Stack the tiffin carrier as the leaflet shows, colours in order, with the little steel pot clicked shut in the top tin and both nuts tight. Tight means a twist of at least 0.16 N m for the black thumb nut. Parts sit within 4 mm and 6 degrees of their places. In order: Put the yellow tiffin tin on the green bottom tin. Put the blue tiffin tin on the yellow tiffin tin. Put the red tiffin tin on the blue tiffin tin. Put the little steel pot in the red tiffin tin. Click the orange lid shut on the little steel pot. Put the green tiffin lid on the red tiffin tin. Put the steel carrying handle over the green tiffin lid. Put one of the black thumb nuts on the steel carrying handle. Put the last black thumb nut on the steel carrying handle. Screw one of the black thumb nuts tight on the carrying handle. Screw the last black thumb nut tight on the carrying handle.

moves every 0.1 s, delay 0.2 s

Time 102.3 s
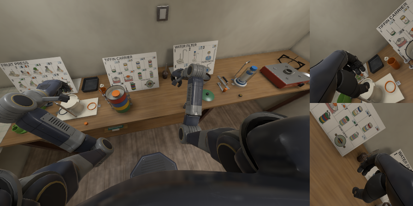C557 R539631375513598513451495587038t515520624i524573625m506573626r490540567l479539560e541623284 L389601330483594530518533407027t515475624i521432625m504432626r488432622l473429609e438622265

R548517506502506498500
R547516506502506498500
R547516507502506498500
R548516507502506498500
R547516506503506498500
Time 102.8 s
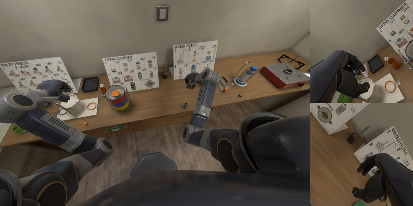C557 R565641379517597515461493592038t515520624i524573625m506573626r490540567l479539560e546624283 L389601330483594530518533407027t515475624i521432625m504432626r488432622l473429609e438622265

R547516506503506498500
R547516506502506499500
R547516506502506499500
R545516506502505498500
R542516505502505498500
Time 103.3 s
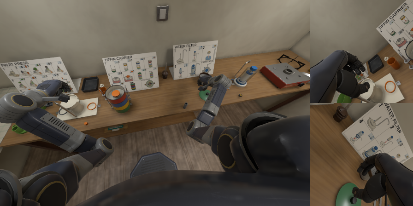C557 R592650383521596516472491595038t515520624i524573625m506573626r490540567l479539560e552621288 L389601330483594530518533407027t515475624i521432625m504432626r488432622l473429609e438622265

R533516504502505498500
R519517502502504498500
R508516500501503499500e499499503
R503512499501502499500
R500507499
